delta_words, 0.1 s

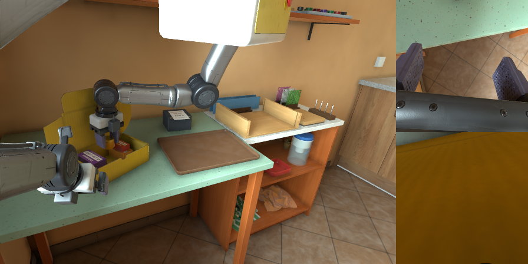R -288 389 727, -8 99 6, 57 0 82, 42. L -249 363 445, -8 76 64, 99 0 12, 94. Base. Camera 485, 3 42 91, 100 -6 0

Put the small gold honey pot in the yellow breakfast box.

R left 4 down 27 away 2 tipaway 0 close 8 L right 0
